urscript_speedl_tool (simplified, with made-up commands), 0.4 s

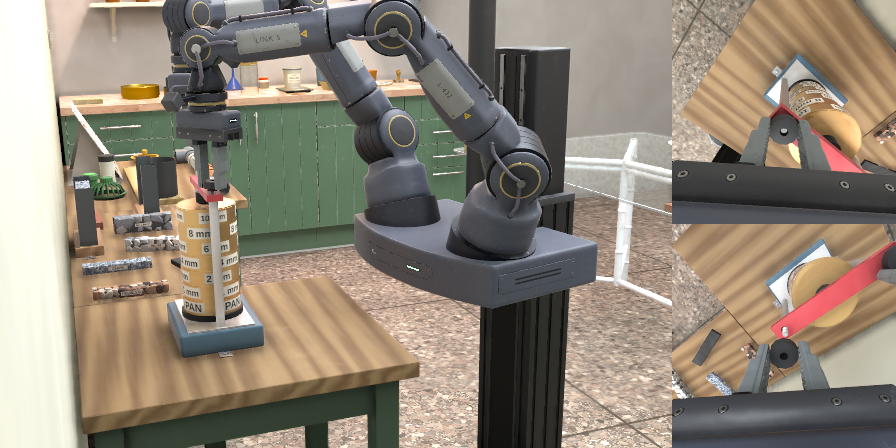R -268 226 1515, 0 100 0, -21 0 -98, 29. L -218 279 1365, 0 100 0, -82 1 58, 28. Base. Camera 589, -1 25 97, 100 2 0

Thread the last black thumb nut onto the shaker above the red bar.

right: speedl(in_tool([0.001, 0.001, 0.010, 0.00, 0.00, -0.03]), a=5)
right: rq_move(211)
left: speedl(in_tool([0.000, 0.000, 0.000, 0.00, 0.00, 0.00]), a=5)
left: rq_move(210)
set_base([0.000, 0.000, 0.000])
